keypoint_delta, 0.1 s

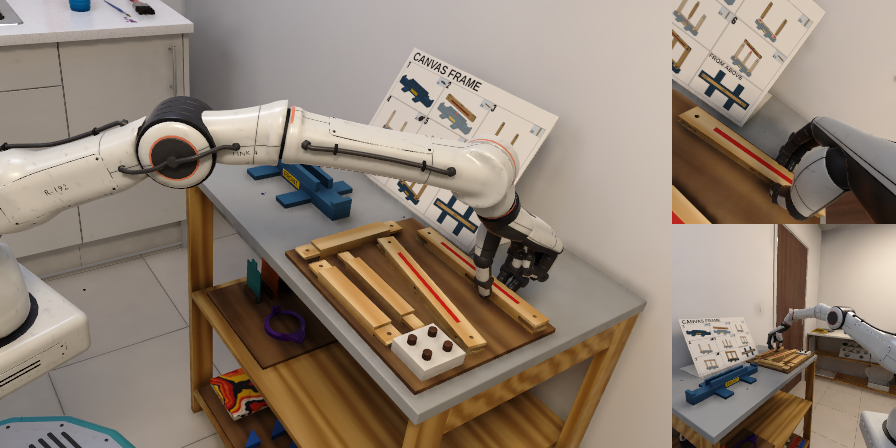R 344 639 881, 0 100 0, 84 0 54, 28, tips 22 43 175, 33 92 177, 9 92 177, -14 58 83, -30 58 75. Base. Camera 671, 5 52 85, 99 -10 0

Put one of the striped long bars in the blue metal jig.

R500494500512500508488500492t503535486i498482495m499482493r499501497l500501498 B500500500
